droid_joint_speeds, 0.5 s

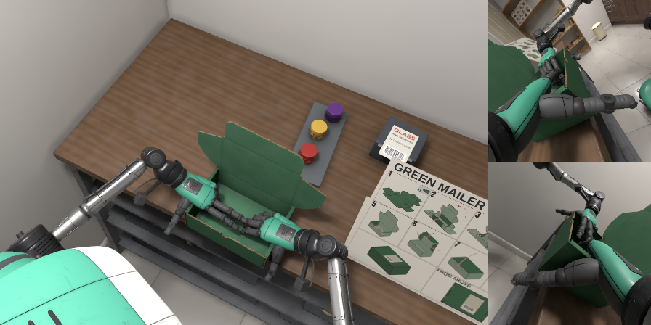R joints 35 35 -39 86 98 -63 -74, 479 -66 5, 6 37 -93, 2 93 37, 88, tips 91 -12 93, 21 93 125, 4 89 126, -12 77 122, -28 82 110. L joints 31 27 -26 87 83 -78 -70, 473 82 12, 1 -28 -96, 0 96 -28, 96, tips 108 5 75, 27 -144 96, 5 -161 91, -9 -31 96, -20 -31 92. Torso joints 270. Base. Camera 39 -180 1124, 48 19 -85, 45 -89 5

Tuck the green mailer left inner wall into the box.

[0.00, 0.00, 0.00, -0.01, 0.00, 0.00, 0.00, 0.05, 0.000, 0.000, 0.000, 0.000, 0.000, 0.000, 0.000, 0.004, -0.002, 0.000, 0.000, 0.000, 0.000, 0.000, 0.000, 0.07, 0.03, -0.11, 0.02, -0.17, -0.04, 0.13, 0.00, 0.000, 0.000, 0.000, 0.000, 0.000, 0.000, 0.001, -0.005, -0.005, 0.000, 0.000, 0.000, 0.000, 0.000, 0.000, 0.000, 0.000, 0.000, 0.000]
